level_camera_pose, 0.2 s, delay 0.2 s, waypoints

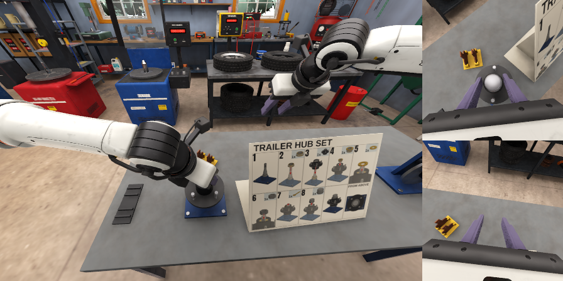R 218 256 440, -3 82 57, 100 0 5, 50. L -20 376 250, 24 89 39, 86 0 -52, 58. Base. Camera 1338, 0 67 74, 100 0 0
R554564360497582557600500505050 L495594312524589539586500448058 B500500500

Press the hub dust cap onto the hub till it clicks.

L494585313524589539585500448058
